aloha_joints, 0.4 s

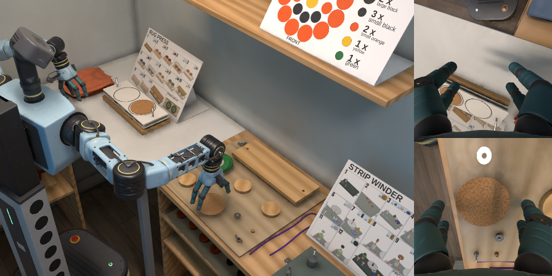R joints 77 115 -83 104 94 -84 5, 277 -581 68, 0 0 -100, 97 -26 0, 112, tips 19 -66 131, 19 66 132, -19 66 131, -19 -67 131. L joints 100 74 -84 137 -71 82 154, 337 167 160, 3 -31 -95, 1 95 -31, 77, tips 19 47 131, 19 -47 131, -19 -47 131, -19 47 131. Torso joints 608. Base. Camera -672 -1244 1257, 63 46 -63, 59 -81 1
[1.741, 1.292, -1.461, 2.383, -1.231, 1.428, 2.682, 0.69, 0.019, 0.047, 0.131, 0.019, -0.047, 0.131, -0.019, -0.047, 0.131, -0.019, 0.047, 0.131, 1.339, 2.001, -1.449, 1.815, 1.642, -1.461, 0.080, 1.00, 0.019, -0.066, 0.131, 0.019, 0.066, 0.132, -0.019, 0.066, 0.131, -0.019, -0.067, 0.131, 0.608, 0.000, 0.000, 0.000]

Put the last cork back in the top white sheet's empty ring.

[1.741, 1.292, -1.461, 2.382, -1.232, 1.428, 2.681, 0.69, 0.019, 0.047, 0.132, 0.019, -0.047, 0.131, -0.019, -0.047, 0.131, -0.019, 0.048, 0.131, 1.315, 1.988, -1.518, 1.812, 1.629, -1.371, 0.086, 1.00, 0.019, -0.066, 0.132, 0.019, 0.066, 0.131, -0.019, 0.066, 0.132, -0.019, -0.067, 0.131, 0.608, 0.000, 0.000, 0.000]
